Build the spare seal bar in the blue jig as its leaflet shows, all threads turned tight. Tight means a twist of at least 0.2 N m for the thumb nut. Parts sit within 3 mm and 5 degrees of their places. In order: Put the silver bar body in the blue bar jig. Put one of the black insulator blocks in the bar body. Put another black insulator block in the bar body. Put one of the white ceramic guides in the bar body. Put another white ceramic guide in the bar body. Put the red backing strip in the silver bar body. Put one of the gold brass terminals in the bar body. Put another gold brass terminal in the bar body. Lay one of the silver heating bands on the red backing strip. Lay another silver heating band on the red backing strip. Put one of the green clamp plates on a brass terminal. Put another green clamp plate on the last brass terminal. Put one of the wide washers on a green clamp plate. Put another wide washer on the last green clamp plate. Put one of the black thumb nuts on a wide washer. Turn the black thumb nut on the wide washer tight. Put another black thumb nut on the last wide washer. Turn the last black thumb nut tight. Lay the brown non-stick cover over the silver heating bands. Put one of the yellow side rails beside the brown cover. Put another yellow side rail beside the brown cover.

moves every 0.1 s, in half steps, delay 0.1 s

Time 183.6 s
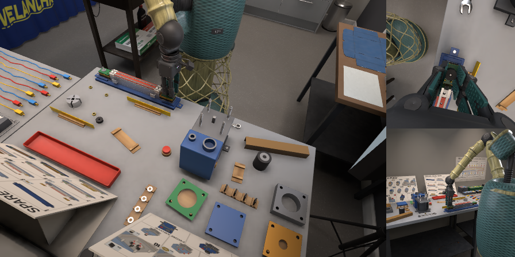C552 R487651417501600499449500414021e441502479

R500500500500614502500
R500500500500614502500e600478508
R500500500500614502500
R500500500500612502500
R500500500500612502500
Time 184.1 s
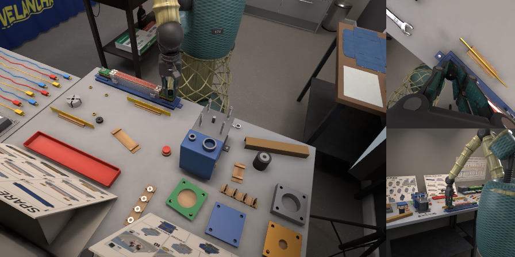C552 R487651417501600500400501505021e468494482

R500500500500612502500
R500500500502612502500
R500500500500612502500
R500500500500612502500
R500500500500612502500e598516504
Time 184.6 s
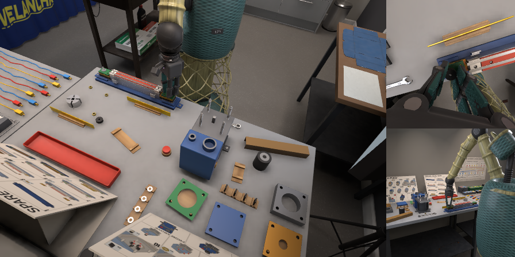C552 R488652418501600500457501590021e494494484

R500500500500612502500
R500500500502610502500
R500500500502602502500e574524500
R500500500500594502500e532512501
R498500500500590500500e512504501
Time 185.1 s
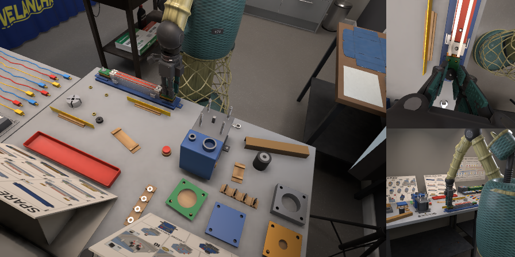C552 R488652417500600500556500583021e518499485

R500500500500590500500e504502498
R500500500500584502500e490496499
R500500500500552500500
hold
hold
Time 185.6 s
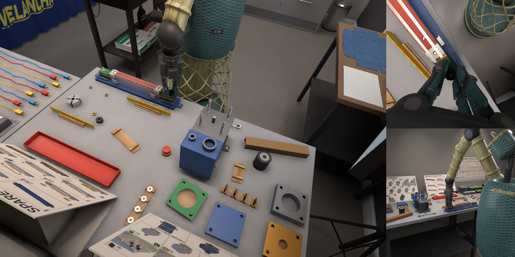C552 R488652417500600500597500523021e518499485

R500500500500500500511
hold
hold
hold
R500500502500490500500
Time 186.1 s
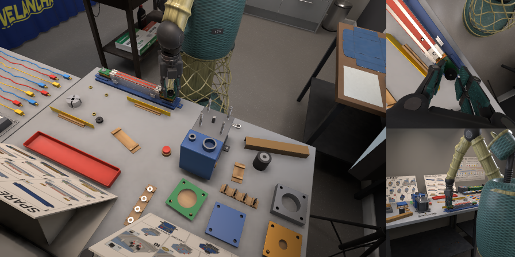C552 R488652417500600500598500522033e519500485

R500500502500450500500e450484498
R500500500500406500500
R498500500500386500500
R500500500500382500500e396482495
R502500500500382500500
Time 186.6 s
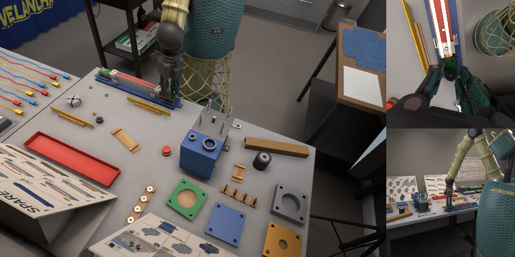C552 R487652418500600500568500573033e504495484

R500498500500384500500
R500498500502384500500e402498494
R502500502502382500500
R500500500500382498500
R500500500500384498500
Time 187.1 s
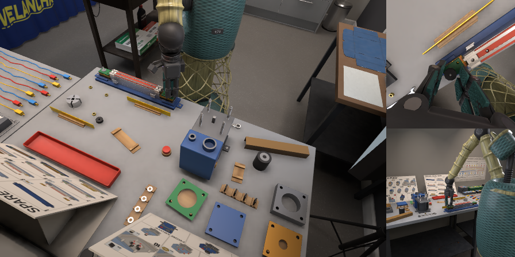C552 R487652418500600500463500593033e476494483

R500500500500384500500e401518490
R502500500500384500500
R502500500500384500500
R500500502500382500500e393536485
R500500502500382500500
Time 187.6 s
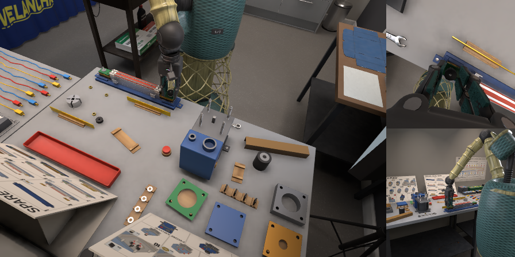C552 R487652417500600500400500508033e449499480

R500500500500384500500e393552485
R502500500502384500500
R502500500502384500500
R500500500500384500500e411564484
R500500500500382500500
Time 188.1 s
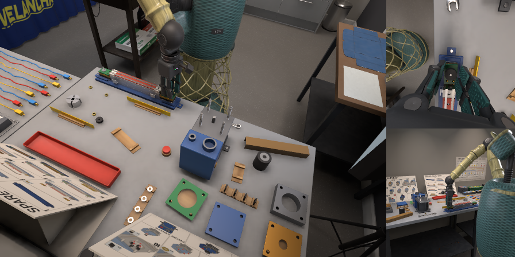C552 R487652417500600500450500414033e421513476

R502500502500384498500
R502500500500388500500e437562487
R502500500500390500500
R500500500500392500500
R500500500500394500500e459550490
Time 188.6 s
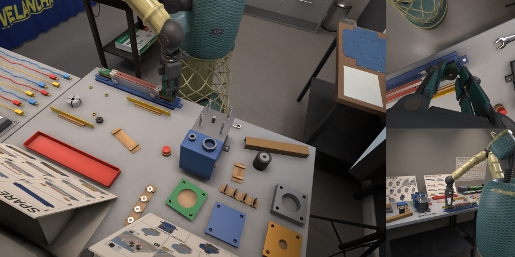C552 R487652417500600500553500415033e402530472

R502500502500394500500
R502502502502392500500
R502500500502392500500e471544490
R502500500500394498500
R500500500500396498500
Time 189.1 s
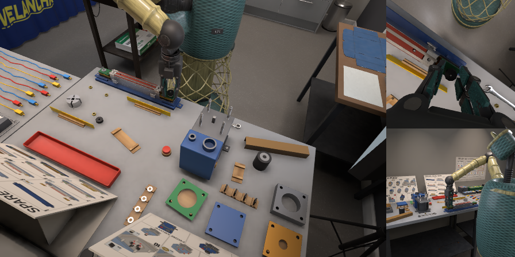C552 R487652418500600500600500501033e393543469

R500500500500404500500e482532495
R502500500500442500500
R502500502500480500500
hold
hold
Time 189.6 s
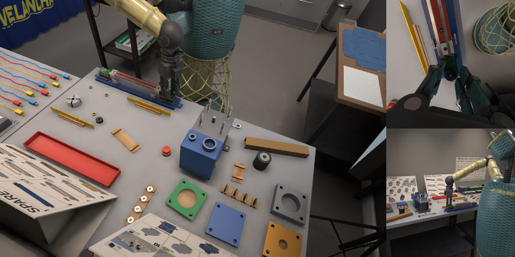C552 R487652418500600500578500562033e388549469

R502500500500500500467
R500500500
hold
hold
R500498500500508500500
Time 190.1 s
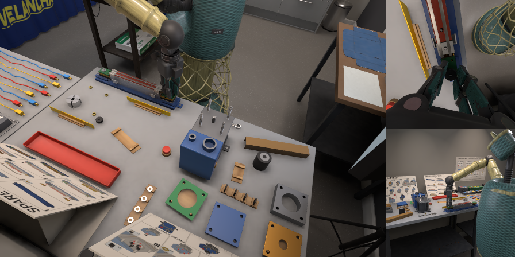C552 R487652418500600500578500563023e388549469

R500498500500544500500
R500500500500582500500e516474503
R500500500500602502500
R500498500500606502500e524464506
R500498500500608500500
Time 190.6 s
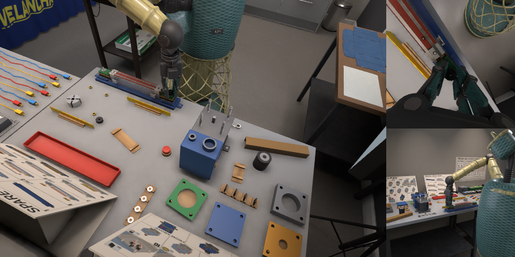C552 R487652417500600500599500515023e392544469

R500498500500608500500
R500500500500608502500e536452507
R500500500500606502500
R500500500500608502500e544448508
R500500500500610502500
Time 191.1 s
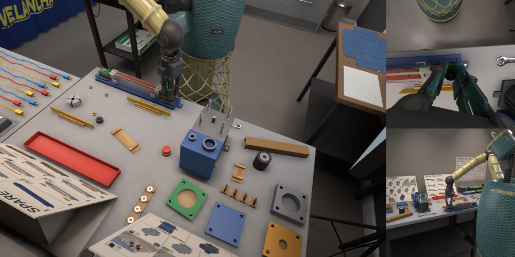C552 R487652417501600500565499424023e399533472

R500500500500612502500
R500500502500614502500e565440512
R500500502500616502500
R500500500500618500500
R500500500502618502500e593438514
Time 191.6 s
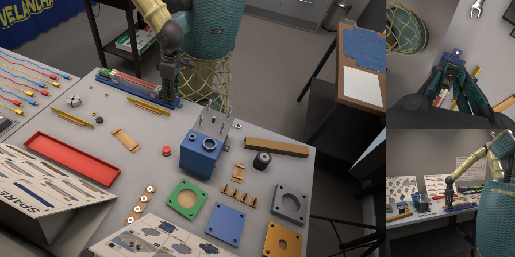C552 R487652417501600500464500407023e415517475

R500500500502618502500
R500500502500618502500e605444515
R500498502500618502500
R500498502500618502500
R500498500500618504500e613462512
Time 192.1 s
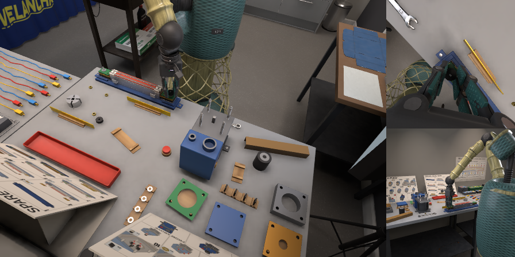C552 R487652418501600500400501492022e441502479

R500498500502618504500
R500498500502616502500
R500498500500616502500
R500498500500618502500
R500498500500618502500e604494509
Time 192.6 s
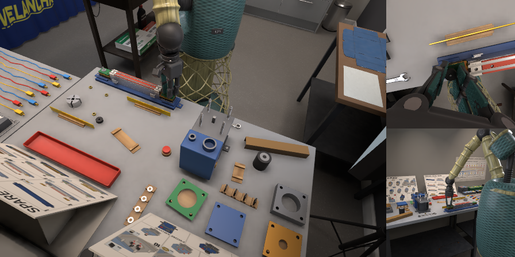C552 R487652417501600500449501586022e470494482

R500498500502618502500
R500498500502618502500
R500498502500616504500e606508507
R500500502500616504500
R500498500500618502500
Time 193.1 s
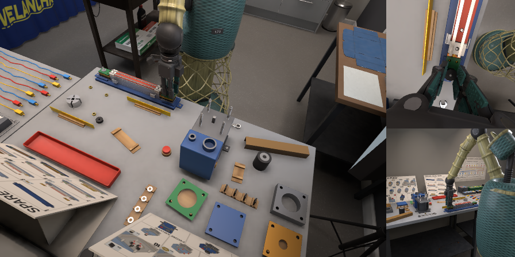C552 R487652418501600500556500583022e496494484

R500498500500610502500
R500498500500566502500
R500498500500522502500
hold
hold
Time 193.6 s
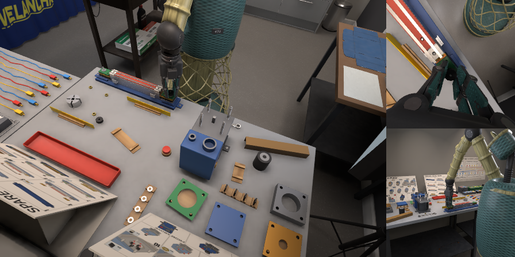C552 R487652418500600500598500522022e516499484

R500500500500500500500
hold
hold
hold
R500500500500500500500
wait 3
R500500500500500500510
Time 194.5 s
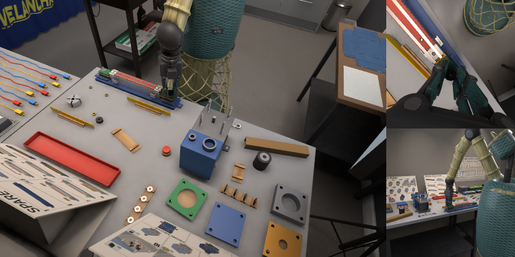C552 R487652418500600499598500521022e516499484

hold
hold
hold
hold
R500500502500466500500
R500498502502418502500
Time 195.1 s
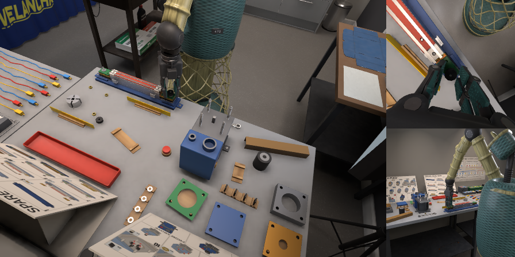C552 R487652418500600500597500524032e516499484

R498498500500390500500
R500498500500382500500e394480495
R500500500500382500500
R502500500500384500500
R502500500502384500500
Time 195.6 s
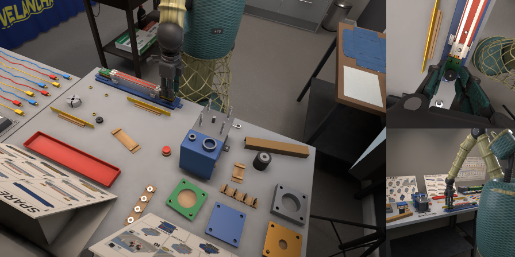C552 R487652418500600500527500596032e493494483

R500498500502384500500e400502492
R500500500500382498500
R500500500500382498500
R500500500500384500500
R502500500500384500500e399522489
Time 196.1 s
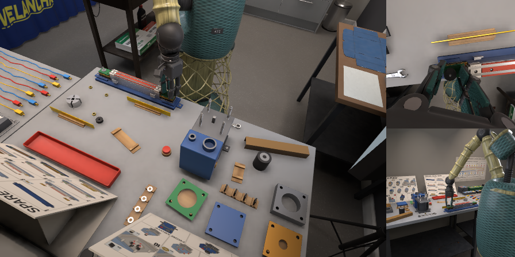C552 R487652417500600500425500566032e467495481

R502500502500384500500
R498500502500384500500e393536487
R500500500500382500500
R502500500500382500500
R500500500502384500500e397556483
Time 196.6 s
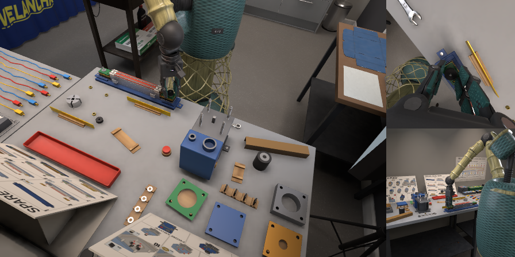C552 R487652418500600500408500461032e438503478

R500500500502384500500
R500500500500384500500e409564484
R502500500500384500500
R502500502500384500500
R502500500500386498500e433562488
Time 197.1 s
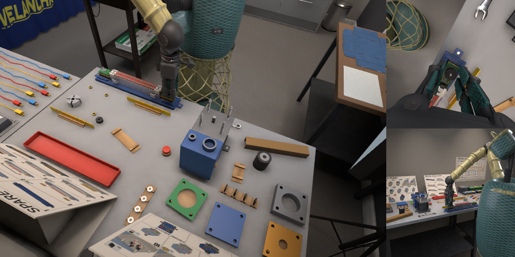C552 R487652417500600500494500400032e413519474

R502500500500388498500
R500500500500392500500e451556488
R502500502500394500500
R502500500500392500500e463550491
R500502500500392500500
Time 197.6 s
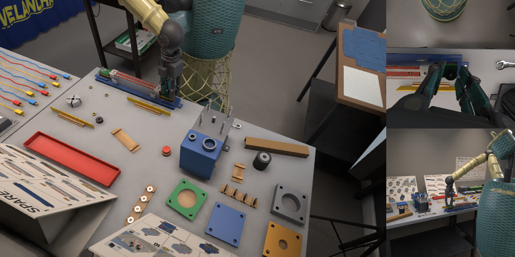C552 R487652418500600500583500445032e398535471

R500502500500394500500e471544491
R502500502500394500500
R502498500500394500500
R502500500502396500500e481536492
R502500500502426500500
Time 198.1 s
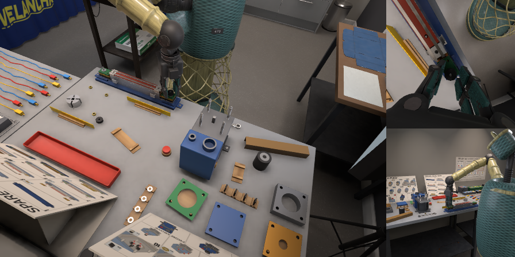C552 R487652417500600500591500542032e390546469

R500500500500468500500
hold
hold
R502500500500500500467
hold
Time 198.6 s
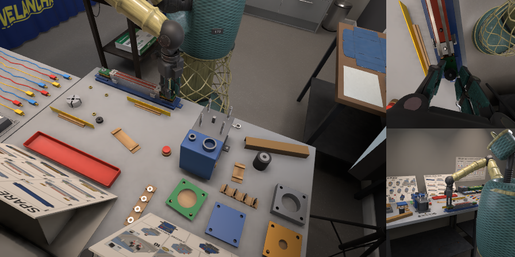C552 R487652418500600500578500562032e389549468

hold
hold
hold
R500498500500526500500
R500498500500568500500e510480503
R500498500500596500500
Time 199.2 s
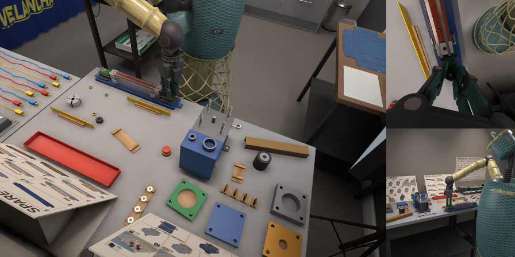C552 R487652417500600500583500556022e389548468

R500498500500606500500e519466508
R500498500500608500500
R500498500500608502500e527460508
R500498500500606502500
R500498500500606502500
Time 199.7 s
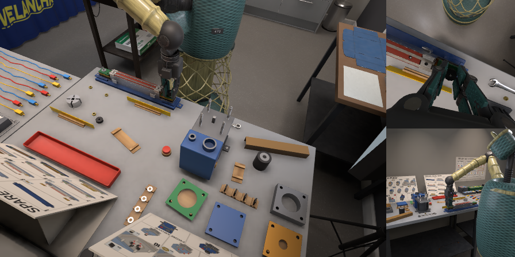C552 R487652417500600500593500463022e395539470

R500498500500608502500e542448508
R500498502500610502500
R500498502500610502500e553442511
R500498500500612502500
R500498500500612502500e569440512
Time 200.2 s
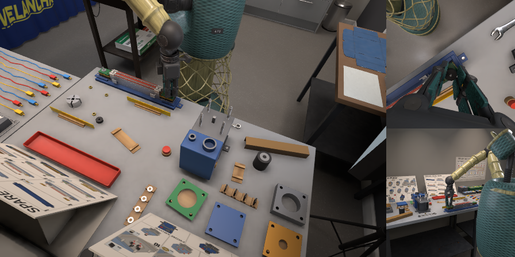C552 R487652417501600500516500401022e406526473

R500498500500614502500
R500498500502616502500e587436513
R500498500502618502500e595440512
R500498500500618502500
R500498502500618502500e609446515
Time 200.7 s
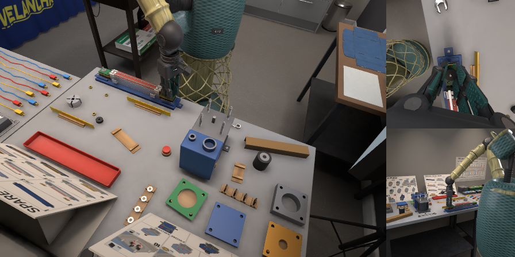C552 R487652417501600500420501440022e427509476

R500498500502618502500
R500498500502618502500e611460511
R500498500500618504500
R500498500500616504500e609472511
R500498500502616502500
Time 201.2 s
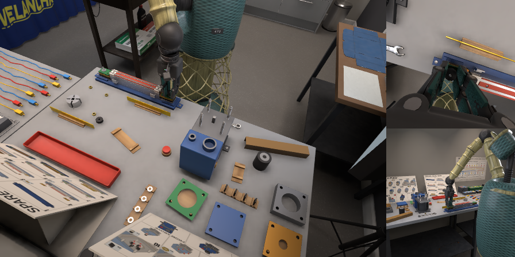C552 R487652417501600500412501547022e455497480

R500498500502618502500
R500498500500618502500
R500498500500618504500e608494509
R500498500502618504500
R500498500500616502500
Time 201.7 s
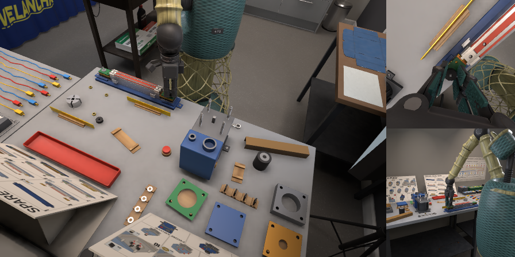C552 R487652417501600500504500600022e482494482

R500498502500616502500e606510507
R500498502500618502500
R500498500502618502500e610522505
R500498500502590502500
R500498500500542502500
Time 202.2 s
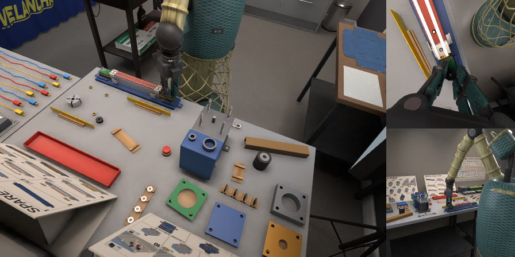C552 R487652417501600500592499540022e509497484

R500498500500510502500
hold
hold
R500498500500500500511
hold
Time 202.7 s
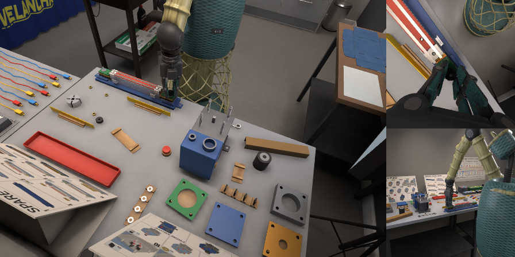C552 R488652417500600500598500522022e514498484

hold
hold
R500500502500472502500
R500500502500424500500
R500500502502392500500e404480496
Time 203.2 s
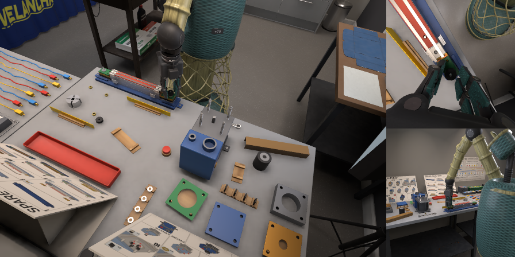C552 R488652418500600500593500538033e513498484

R498500500500384500500
R500500500500384500500
R504500500500382500500
R502500500502382500500e400498492
R500500500502384500500
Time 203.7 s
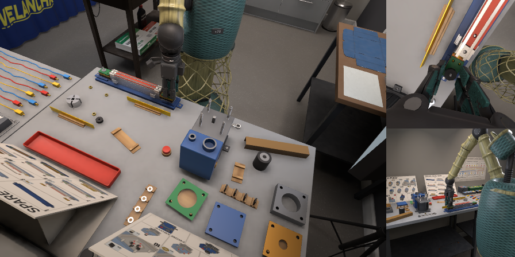C552 R488652418500600500507500600033e487494483

R500500500500384498500
R502500500500384498500
R500498500500384500500e399516489
R500500500500382500500
R500500502500382500500
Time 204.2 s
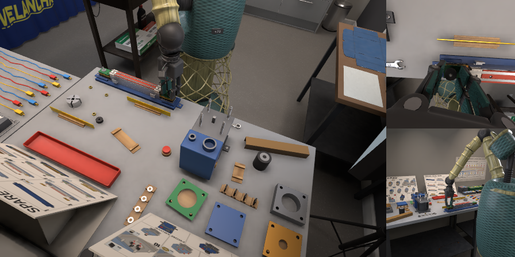C552 R488652417500600500413500550033e460496480

R500500502500384500500e395538487
R502500500500384500500
R500500500502384500500e393552483
R500500500502384500500
R502500500500382500500e403562486
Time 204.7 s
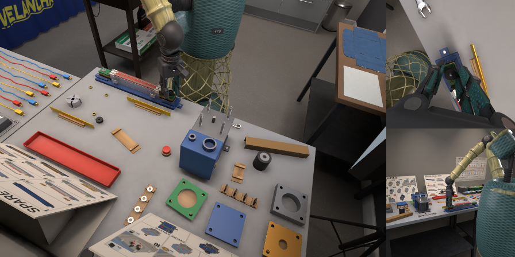C552 R487652418500600500417500444033e431507477

R502500500500384500500
R500500500500386500500
R502500500500388498500e429562486
R502500502500388498500
R500500502500388500500e445558487
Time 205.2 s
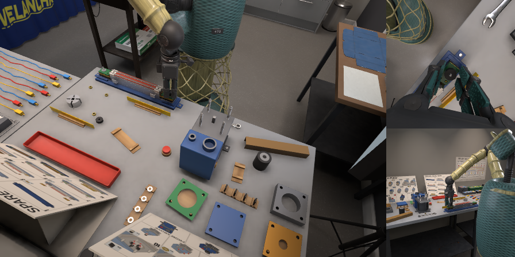C552 R487652417500600500512500401033e408523473

R502500500500392500500
R502500500500394500500e461552489
R502500500500392500500
R500500502500392500500e469546491
R500500500500396500500
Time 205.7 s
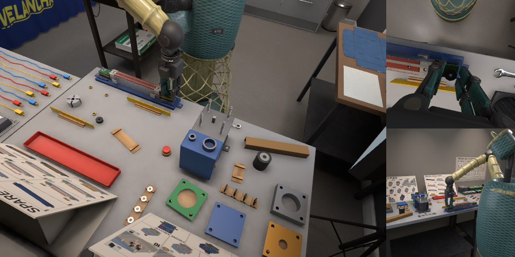C552 R487652417500600500591500459033e396538470

R502500500502398500500e475540492
R502500500500398500500
R502502500500398500500
R502500500500414500500e484528495
R502498500500452500500
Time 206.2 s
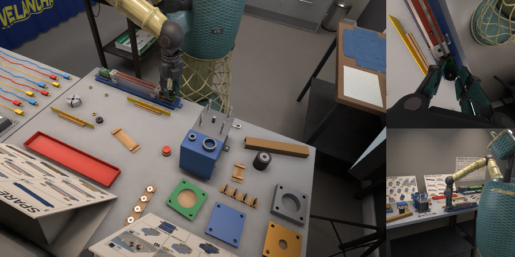C552 R487652417500600500586500552033e390548468

hold
hold
hold
R500500500500500500467
hold
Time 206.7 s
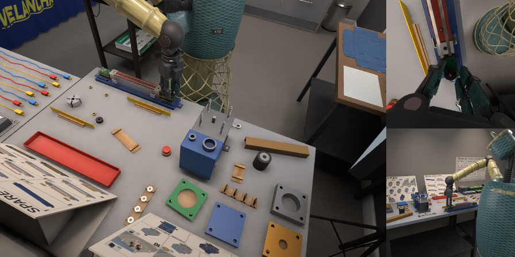C552 R487652417500600499578501562033e388550468

hold
hold
R500500500500518500500
R500500500500558500500
R500500500500592500500
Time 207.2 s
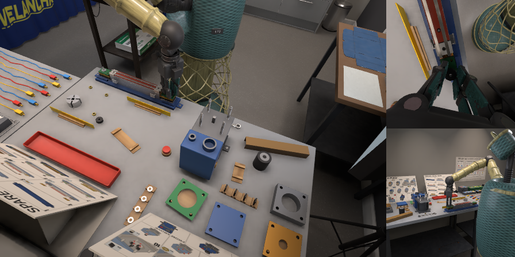C552 R487652417500600500585500553022e388550468

R500500500500604500500e518468505
R500500500500606500500
R500500500500606500500e524464506
R500500500500606502500
R500500500500606502500e532458507
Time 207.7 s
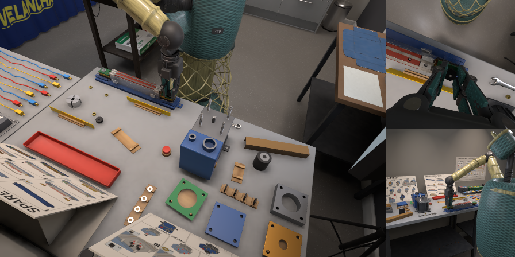C552 R487652417500600500591500459022e394541470

R500500500500604502500
R500500500500606502500
R500500500500608502500e547446510
R500500500500610502500
R500500500500614502500e563440511
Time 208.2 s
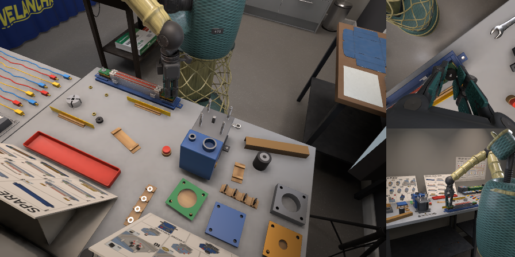C552 R487652417501600500514500401022e404528472

R500500500500616502500
R500500502500616502500
R500500502500616502500e587436513
R500500502502616502500
R500500500502614502500
